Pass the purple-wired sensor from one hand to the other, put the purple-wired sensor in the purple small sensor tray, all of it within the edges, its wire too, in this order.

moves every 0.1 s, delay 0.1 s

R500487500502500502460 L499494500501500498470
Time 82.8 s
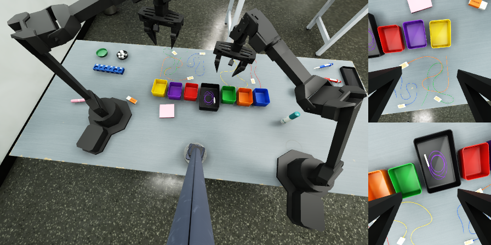C568 R547616355501600499405501530066 L483597373499600500405499530066

R499489499502499502460 L501494497501500496500
R498491497503498501460 L503494493501499493500
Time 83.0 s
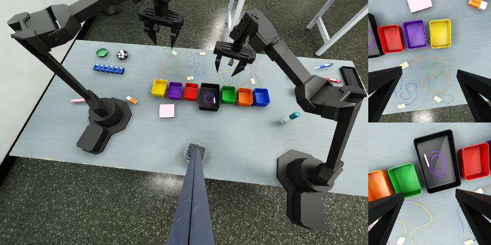C568 R547616356501600499405501530057 L483597373499600500405499530061

R497498495503496499463 L507495486501497488500
R495506493503493497500 L512496479500496483500
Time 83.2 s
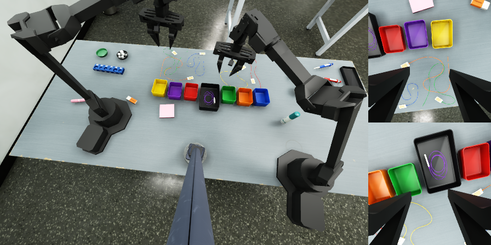C568 R547617355501600499404501529039 L484598372501600499404501530043

R493515492502491495500 L517496473500495478500
R492526492501489494500 L520498469499494475500
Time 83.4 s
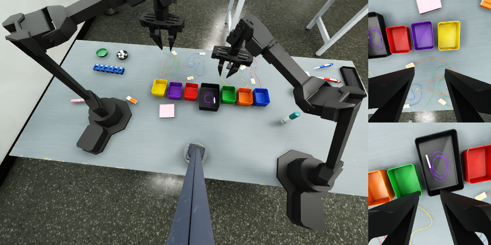C568 R547620354504600499404504526021 L486599369508600498404508527036

R491532492501489493500 L522499468499493474500
R491536492501489492500 L523500467499493473500
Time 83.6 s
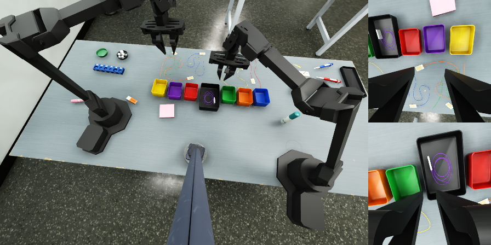C568 R545625353509600500402509519016 L490601364523597498405523522036

R491535492501489492500 L523500467499494473500
R492531492501490493500 L523499467498494473500
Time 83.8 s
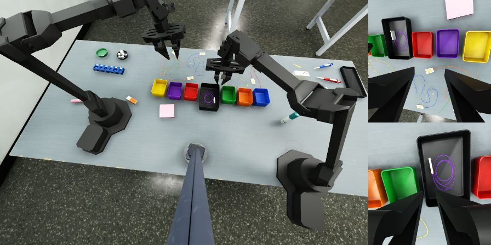C568 R544632352513599501402513513016 L494603359535594498408535519036

R494528493501492495500 L523499467498494473500
R496525495501495497500 L524498468498493473500
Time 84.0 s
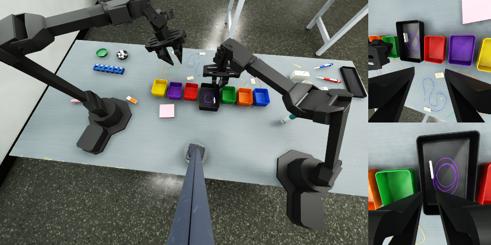C568 R543636351516599501402516510016 L497604356544590497411544516036

R497522497501497498500 L523498469498493473500
R498520499 L522497470498493474500
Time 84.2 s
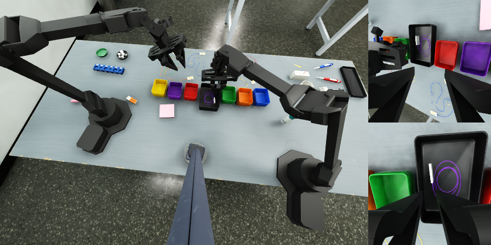C568 R543640350518598501402518507016 L501606351555584498417555512036

R499517500 L519496474498494477500
R499512500 L514494479499496481500
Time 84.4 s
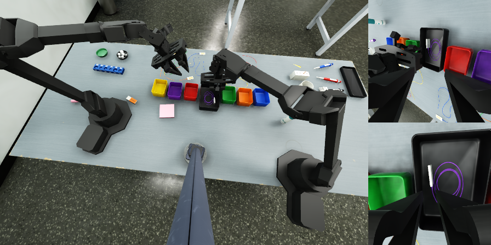C568 R543644349519598502402519506016 L506608346567575499426566507036

R499507500 L509492486500497486500
hold
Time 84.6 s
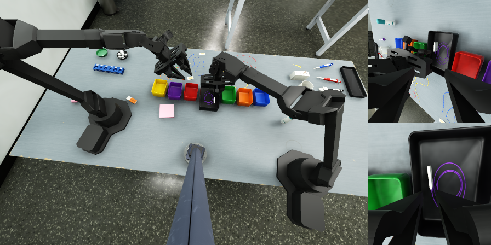C568 R543646349519598502402519506016 L507608344571571500429571506036

hold
hold
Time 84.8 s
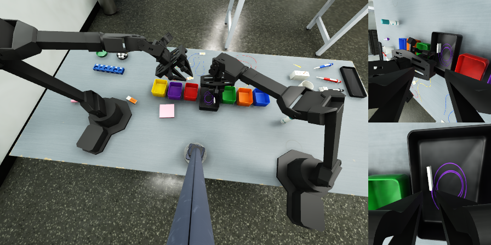C568 R543647349519598502402519506016 L508609343573568501432573505036

L499488498
R499499501502498501500
R499502501502497501500
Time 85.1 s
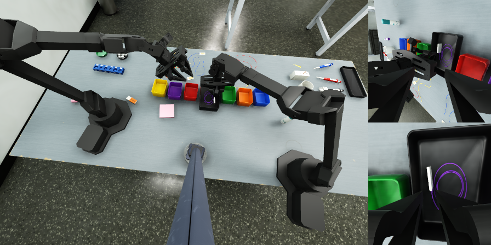C568 R543647349519598502402519506016 L508609343573568501432573505036

R498506501502496501500
R498508501502495501500
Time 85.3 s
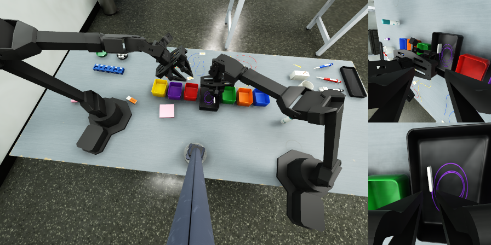C568 R543649349520598502402519505016 L508609343573568501432573505036

R500510501
R501512501
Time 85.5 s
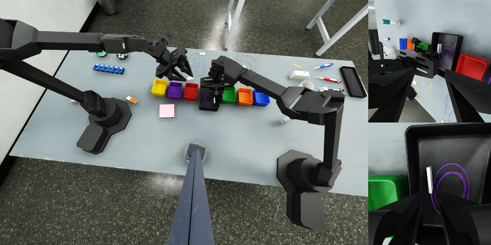C568 R543650349519598503402519503016 L508609343573568501432573505036

R502510501
R501507502
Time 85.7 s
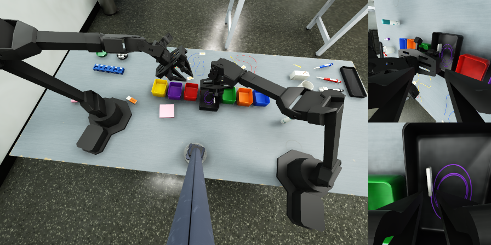C568 R543652349519598503402519502016 L508609343573568501432573505036

hold
hold
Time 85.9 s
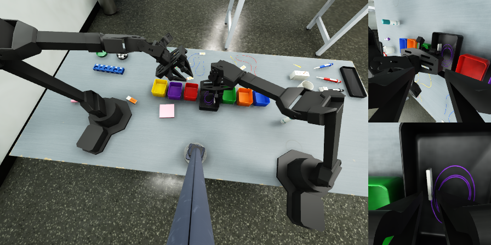C568 R543654349519598504402519501016 L508609343573568501432573505036

hold
R501497502501500500484
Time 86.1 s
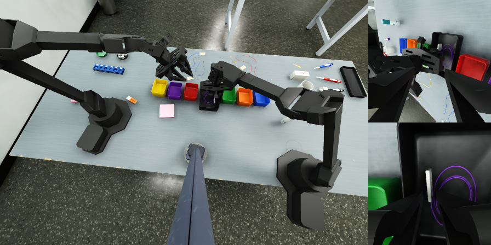C568 R543655349519598504402519501016 L508609343573568501432573505036

hold
hold
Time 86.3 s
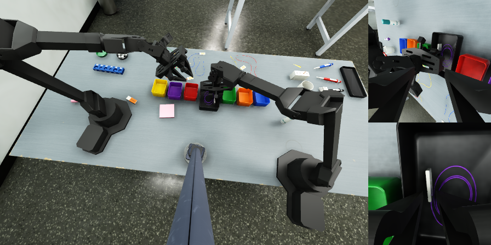C568 R543655349519598504402519501011 L508609343573568501432573505036

hold
hold
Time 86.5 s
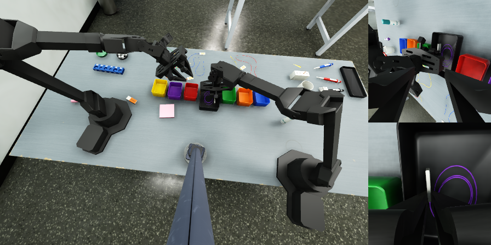C568 R543655349519598504402519501003 L508609343573568501432573505036

hold
R497479504503500503500
R494464506504500506500
R493453505504500509500
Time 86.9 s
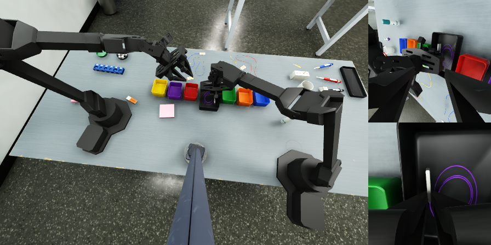C568 R543655349519598504402519501003 L508609343573568501432573505036

R492445505504500513500
R490442505505500518500
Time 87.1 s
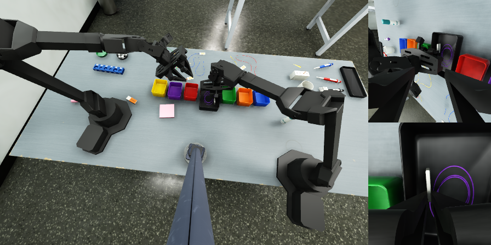C568 R543653349517598503402517501003 L508609343573568501432573505036

R489444505505500523500
R488450504504500526500 L499489499
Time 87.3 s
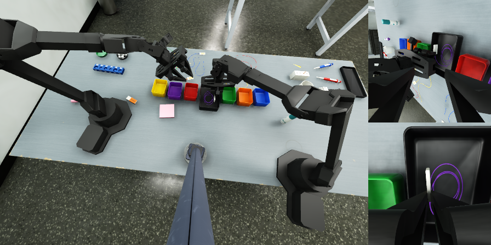C568 R542647349510599504400510501003 L508609343573568501432573505036

R487453504504500528500 L500490499500500497500
R487455504504500529500 L504496499500500498500
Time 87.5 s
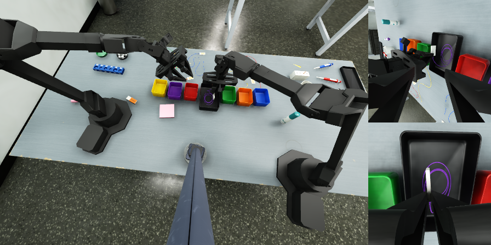C568 R540644350498600504400498501003 L508609343573568501432573505036

R487456504504500529500 L509503499499500499500
R487456503504500529500 L518509499499499499500
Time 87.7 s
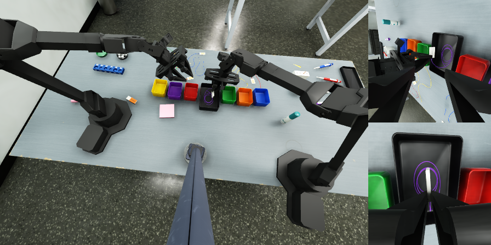C568 R538641350484599503401484501003 L508608343573568501432573505036

R488455503504501529500 L525514499499499498500
R488455502504501529500 L530515499499498497500
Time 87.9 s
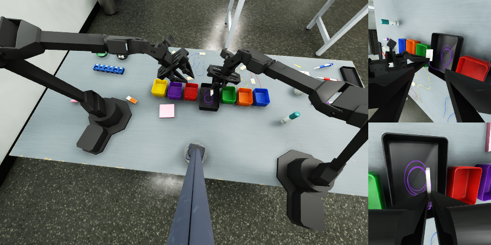C568 R536638350471596503404471500003 L510611342573569500431573504036

R488454502504501529500 L531516499499498496500
R488455502504501528500 L531515498
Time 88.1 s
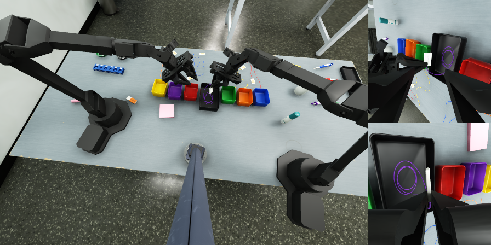C568 R534634350458591503409458500003 L514615342573568501432573502036

R489456502504501527500 L528514498499499497500
R491460502504501523500 L523509498499499497500
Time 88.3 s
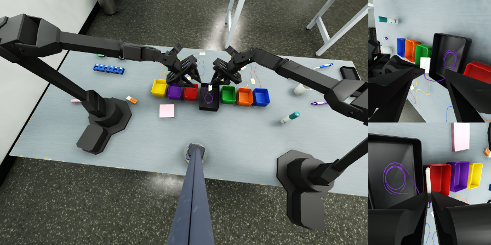C568 R532631350447585503415447500003 L518618342574568501432574501036

R494464503504502518500 L518504499
R497468502504502512500
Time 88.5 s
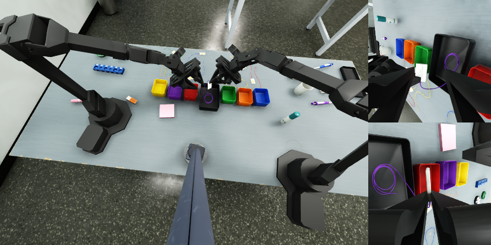C568 R531629350438578503422438500003 L521621342574567500433574500036

hold
L506494500
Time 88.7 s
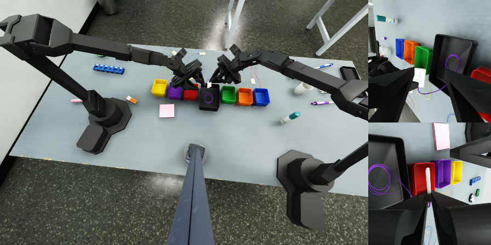C568 R531628350435576504424435501003 L522622342574567500433574500036

hold
L505493501
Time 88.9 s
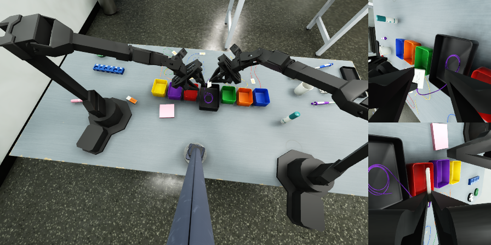C568 R530627350434575504425434501003 L523622341574567500433574500036

L507493504501500498500
L510493507502501499500
L514494511503501500500
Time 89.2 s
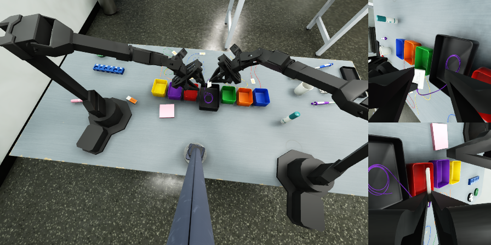C568 R530627350434575504425434501003 L523622341574567500433574500036

L517495514504503501500
L520497514504503501500
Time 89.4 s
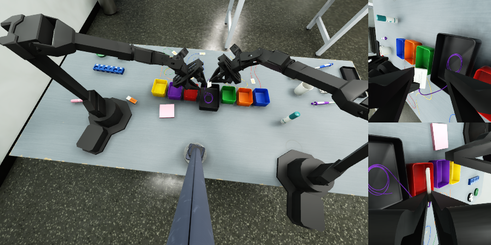C568 R530627350434575504425434501003 L524622343574567501433574501036

L521499512504503500500
L521501508
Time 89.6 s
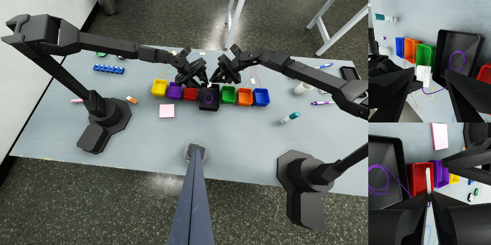C568 R530627350434575504425434501003 L527622344573568501432573504036

L519503504502501499500
L516503502
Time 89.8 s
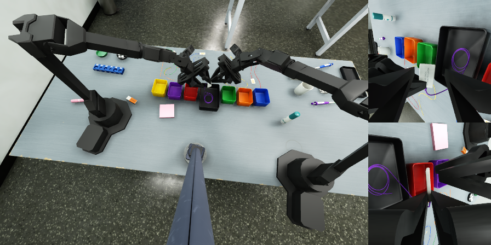C568 R531627350434575504425434501003 L529623346572569501431572506036

L513501501
L510498500
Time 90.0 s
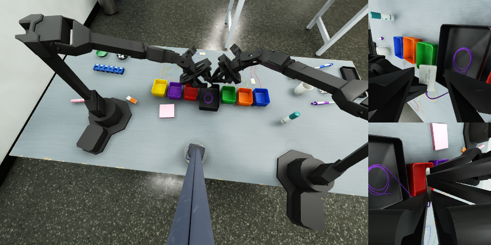C568 R531627350434575504425434501003 L531625346572570501431572506036

L508495500
hold
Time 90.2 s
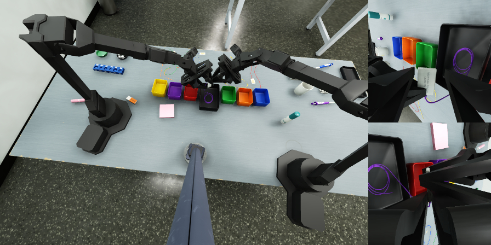C568 R531627350434575504425434501003 L532626346572570501430572506036

L506492501500500498480
hold
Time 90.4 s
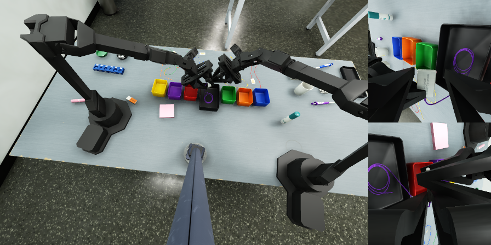C568 R531627350434575504425434502003 L533626346572570501430572506035

hold
hold
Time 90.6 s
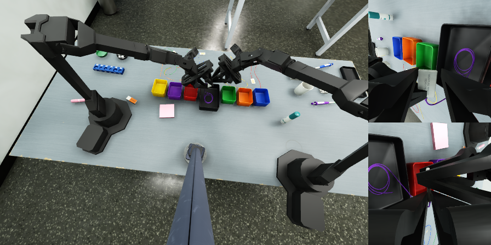C568 R531627350434575504425434502003 L533626346572569501431572506020

L503494501500500498493
hold
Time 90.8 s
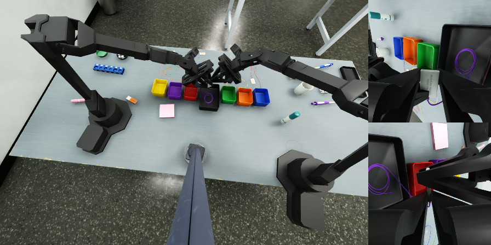C568 R531627350434575504425434502003 L533626346572569501431572506019

hold
R499476501505500504514
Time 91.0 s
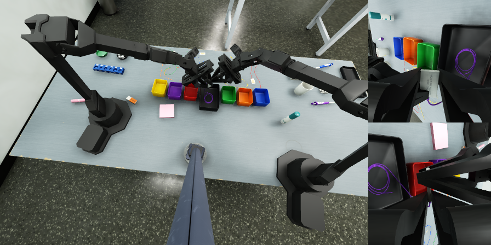C568 R531627350434575504425434502003 L533626346572569500431572506019

hold
hold
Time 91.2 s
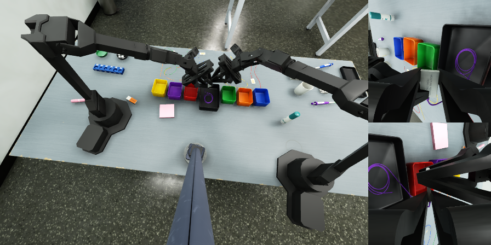C568 R531627350434575504425434501005 L533626346572569500431572506019

L502495501501500499500
hold
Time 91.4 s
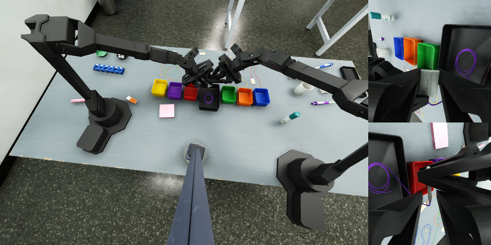C568 R531627351434575505425434501017 L533626346572569500431572506019

R501473499
R505470499 L502494501
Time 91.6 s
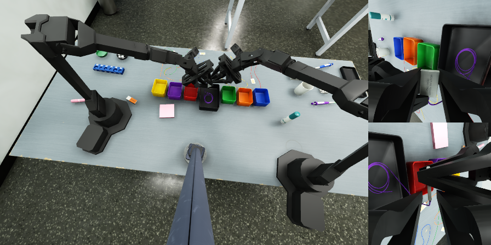C568 R531627351434575505425434501017 L533626346572569501431572507019

R510464500504500502500 L499489502501499497500
R514463501504500499500 L494486503501499496500
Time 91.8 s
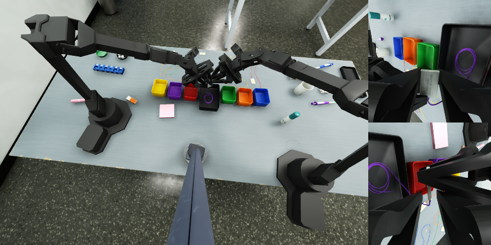C568 R531627350434575505425433501017 L533626346572569501431572507019

R514478502502500493500 L489486504501498495500
R510493503501499488500 L484486504500498494500
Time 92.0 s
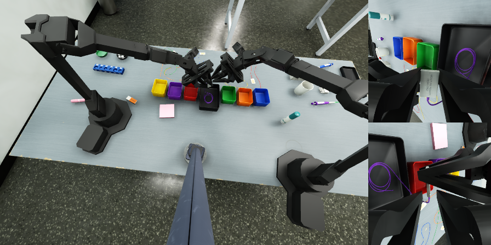C568 R533625350435575504424434501017 L533626346572570501431572507019

R507503504501499483500 L482486503499497494500
R504512504501499480500 L480488502499497494500
